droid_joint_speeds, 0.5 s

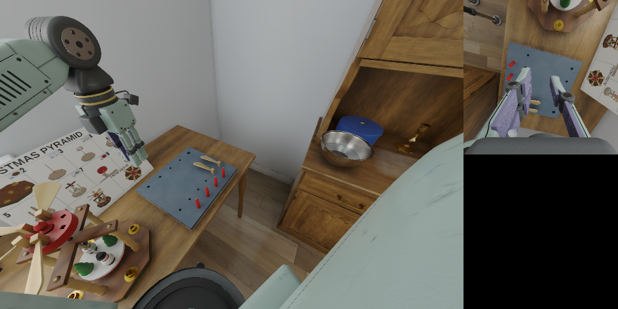R joints -60 113 63 106 58 108 -6, 623 0 312, -3 0 -100, 78 63 -3, 28. Torso joints 603. Base. Head -35 43. Camera 224 -47 598, 60 -42 -68, -57 -82 0

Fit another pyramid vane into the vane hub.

[0.59, -0.11, 0.14, -0.20, 0.24, 0.01, 0.89, 0.76, 0.000, 0.000, 0.000, 0.000, 0.00, 0.00]
